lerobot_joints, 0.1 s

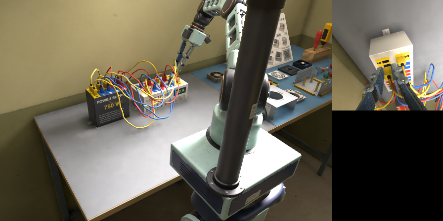R joints 44 67 29 47 0 83 -119, 602 -233 151, 2 50 -87, -100 0 -2, 20. Torso joints 439. Base. Camera -370 523 717, 67 -49 -55, -56 -82 4
{"j1.pos": 44.2, "j2.pos": 66.7, "j3.pos": 28.8, "j4.pos": 47.2, "j5.pos": 0.2, "j6.pos": 83.2, "j7.pos": -119.1, "grip.pos": 14, "t1.pos": 438.9, "forward.pos": 0.0, "left.pos": 0.0, "turn_left.pos": 0.0}

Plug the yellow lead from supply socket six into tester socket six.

{"j1.pos": 43.8, "j2.pos": 68.5, "j3.pos": 29.0, "j4.pos": 46.5, "j5.pos": 0.8, "j6.pos": 82.7, "j7.pos": -119.0, "grip.pos": 0, "t1.pos": 439.0, "forward.pos": 0.2, "left.pos": 0.0, "turn_left.pos": 0.0}
